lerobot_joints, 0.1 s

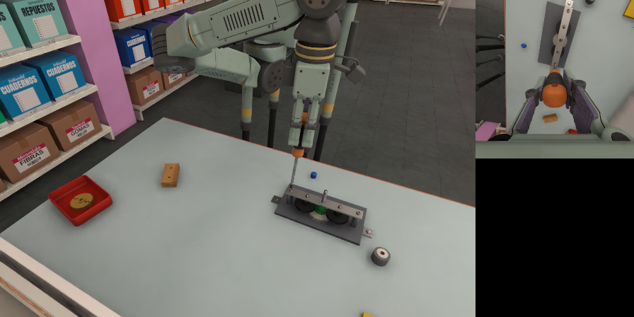R joints 15 112 -63 99 -62 111 -16, 550 279 214, 0 0 -100, 93 36 0, 30. Torso joints 597. Base. Camera 1002 440 520, -64 -45 -63, -57 82 0
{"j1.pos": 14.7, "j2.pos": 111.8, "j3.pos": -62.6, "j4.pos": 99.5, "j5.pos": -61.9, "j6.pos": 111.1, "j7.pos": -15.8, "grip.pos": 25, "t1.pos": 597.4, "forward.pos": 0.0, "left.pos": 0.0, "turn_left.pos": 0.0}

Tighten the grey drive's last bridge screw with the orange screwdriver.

{"j1.pos": 14.7, "j2.pos": 111.8, "j3.pos": -62.2, "j4.pos": 99.5, "j5.pos": -61.8, "j6.pos": 111.4, "j7.pos": -46.6, "grip.pos": 0, "t1.pos": 596.9, "forward.pos": -0.1, "left.pos": 0.0, "turn_left.pos": 0.0}
